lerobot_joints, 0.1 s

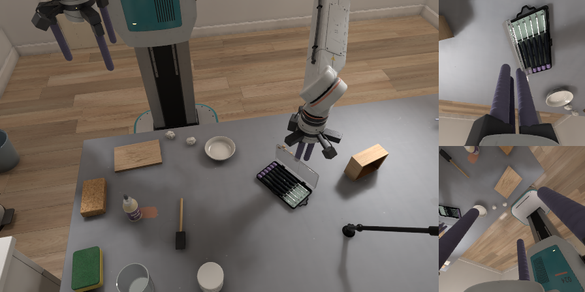R joints 154 31 50 106 110 99 -160, 499 -122 381, 0 0 -100, 0 -100 0, 116. L joints 120 44 38 81 -40 -79 68, 679 377 96, 0 0 -100, 42 -91 0, 14. Torso joints 657. Camera 1164 67 787, -63 9 -77, 17 99 -2
{"right_j1.pos": 154.3, "right_j2.pos": 31.4, "right_j3.pos": 50.0, "right_j4.pos": 105.5, "right_j5.pos": 109.6, "right_j6.pos": 99.2, "right_j7.pos": -159.5, "right_grip.pos": 100, "left_j1.pos": 120.1, "left_j2.pos": 43.7, "left_j3.pos": 38.4, "left_j4.pos": 80.9, "left_j5.pos": -39.6, "left_j6.pos": -78.5, "left_j7.pos": 68.3, "left_grip.pos": 12, "t1.pos": 656.8}

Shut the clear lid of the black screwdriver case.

{"right_j1.pos": 154.3, "right_j2.pos": 31.3, "right_j3.pos": 50.0, "right_j4.pos": 105.4, "right_j5.pos": 109.7, "right_j6.pos": 99.4, "right_j7.pos": -159.7, "right_grip.pos": 100, "left_j1.pos": 117.9, "left_j2.pos": 40.1, "left_j3.pos": 39.7, "left_j4.pos": 78.3, "left_j5.pos": -38.4, "left_j6.pos": -78.1, "left_j7.pos": 69.2, "left_grip.pos": 12, "t1.pos": 655.7}
